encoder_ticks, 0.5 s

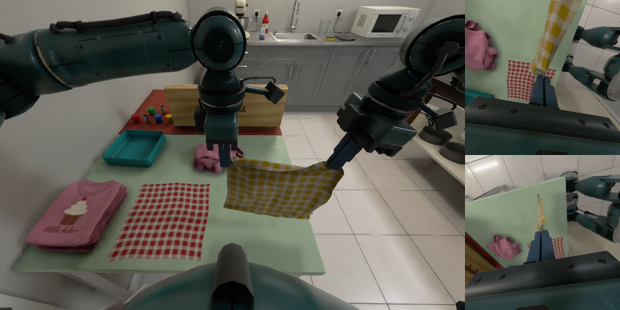R joints 109 63 -91 121 -68 88 -30, 367 -208 1091, 0 21 -98, -100 1 0, 2. L joints 104 19 -85 105 105 -95 -3, 373 14 1092, 0 -1 -100, -100 1 0, 2. Torso joints 416. Base. Head 0 43. Camera 112 0 1349, 73 0 -68, 0 -100 0
3294,2767,1007,3429,1274,3052,1709,2,3233,2267,1080,3245,3248,964,2011,2,416,0,0,2048,2047,2538

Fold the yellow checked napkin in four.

3281,2713,988,3329,1258,3045,1658,0,3219,2256,1069,3152,3223,955,1927,1,417,0,0,2048,2047,2538
